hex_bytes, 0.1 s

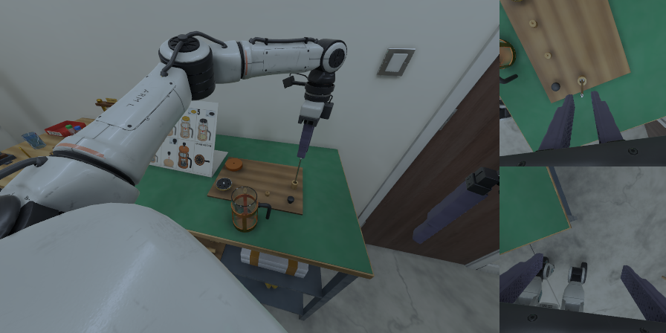R 331 257 90, 0 100 0, 74 0 -67, 128. L 173 310 447, 0 100 0, 46 0 89, 28. Base. Head 42 40. Camera 492, 0 64 77, 100 0 0

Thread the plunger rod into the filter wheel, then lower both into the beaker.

8008008008008008000008057F08777F17E87FFD1B800800800800800
